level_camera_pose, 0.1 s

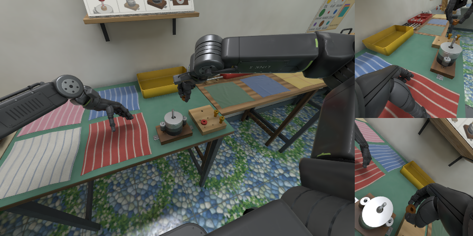R 28 294 403, 1 100 0, -36 0 93, 17, tips 13 24 104, 20 53 105, 5 54 105, -9 35 47, -18 35 43. L -213 382 354, 39 83 -41, -35 -28 -90, 81, tips 13 10 103, 18 -89 104, 3 -90 105, -11 -90 102, -24 -88 86. Base. Head -20 45. Camera 466, 0 71 71, 100 0 0
R507574351501600500464500593017t500500500i500500500m500500500r500500500l500500500 L447595339539583459465472410081t500500500i500500500m500500500r500500500l500500500 B500500500 E500500

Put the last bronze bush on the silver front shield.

R498574344500600500454500589002t501509498i499496499m500496499
